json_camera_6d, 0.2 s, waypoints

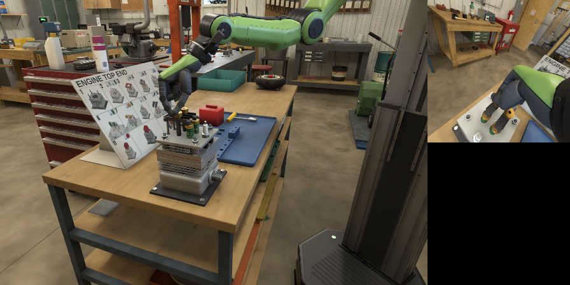R -94 -77 658, 1 99 17, -100 2 -6, 0, tips 26 46 120, 16 57 125, 6 45 62, -10 43 56. Base. Camera 1240, -1 -91 -42
{"arm": {"position": [-0.094, -0.077, 0.658], "rotation": [0.060, 0.170, -0.984, -0.998, 0.024, -0.057], "gripper": 0.000, "thumb": [0.026, 0.046, 0.120], "index": [0.016, 0.057, 0.125], "middle": [0.006, 0.045, 0.062], "ring": [-0.010, 0.043, 0.056]}, "base": [0.000, 0.000, 0.000]}

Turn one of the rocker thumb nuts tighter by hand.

{"arm": {"position": [-0.091, -0.089, 0.659], "rotation": [0.067, 0.184, -0.981, -0.997, 0.035, -0.062], "gripper": 0.015, "thumb": [0.015, 0.025, 0.124], "index": [0.015, 0.070, 0.126], "middle": [0.007, 0.044, 0.073], "ring": [-0.010, 0.043, 0.064]}, "base": [0.000, 0.000, -0.002]}
